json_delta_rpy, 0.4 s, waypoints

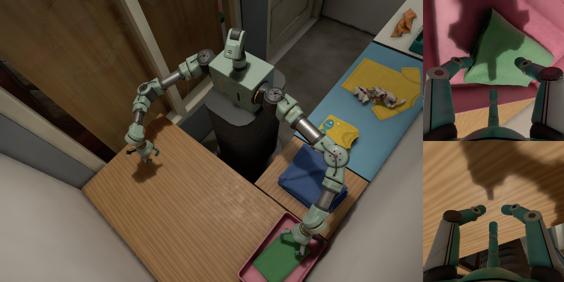R 592 -215 906, 0 0 -100, -87 -49 0, 33, tips 0 -24 147, 21 12 147, -21 12 147. L 446 642 838, 37 -7 -93, 60 78 19, 85, tips 0 50 147, 44 -25 147, -44 -25 147. Base. Camera 658 605 2204, -24 -41 -88, -67 73 -16

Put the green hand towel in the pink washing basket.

{"right": {"position": {"x": 0.2, "y": -0.1, "z": -0.1}, "rotation": {"roll": 0.0, "pitch": -0.1, "yaw": 0.0}, "thumb": {"thumb_x": 0.0, "thumb_y": -0.7, "thumb_z": 0.1}, "index": {"index_x": 0.2, "index_y": -0.1, "index_z": -0.1}, "middle": {"middle_x": 0.2, "middle_y": -0.1, "middle_z": -0.1}}, "left": {"position": {"x": -0.6, "y": -0.2, "z": 16.6}, "rotation": {"roll": 0.0, "pitch": 0.1, "yaw": 0.5}, "thumb": {"thumb_x": 0.0, "thumb_y": 0.6, "thumb_z": 0.2}, "index": {"index_x": -0.4, "index_y": 0.1, "index_z": 0.0}, "middle": {"middle_x": -0.3, "middle_y": -0.4, "middle_z": -0.2}}, "base": {"forward": 0.1, "left": 0.0, "turn_left": 0.0}}
